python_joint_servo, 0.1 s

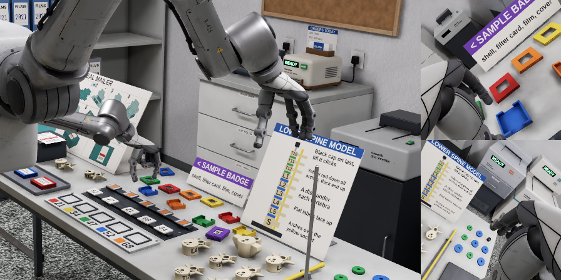R joints 5 139 -23 138 71 -19 68, 487 -427 401, 0 0 -100, 100 0 0, 104, tips 9 -10 133, 25 112 135, 7 113 135, -11 113 131. L joints 34 51 -54 95 29 -52 52, 685 309 50, 0 0 -100, -100 8 0, 32, tips 13 -18 134, 16 -84 135, 6 -47 81, -10 -43 71. Torso joints 812. Base. Camera -470 -1332 782, 62 73 -29, 77 -64 5
right.servo_j([0.082, 2.425, -0.397, 2.405, 1.242, -0.336, 1.183])
right.gripper.move(0.104)
right.move_thumb(0.009, -0.010, 0.133)
right.move_index(0.025, 0.112, 0.135)
right.move_middle(0.007, 0.113, 0.135)
right.move_ring(-0.011, 0.113, 0.131)
left.servo_j([0.591, 0.895, -0.939, 1.650, 0.513, -0.902, 0.912])
left.gripper.move(0.032)
left.move_thumb(0.013, -0.018, 0.134)
left.move_index(0.016, -0.084, 0.135)
left.move_middle(0.006, -0.047, 0.081)
left.move_ring(-0.010, -0.043, 0.071)
torso.move(0.812)
base.move(0.000, 0.000, 0.000)

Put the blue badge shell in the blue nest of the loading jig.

right.servo_j([0.082, 2.425, -0.396, 2.404, 1.242, -0.336, 1.183])
left.servo_j([0.588, 0.884, -0.942, 1.628, 0.506, -0.888, 0.907])
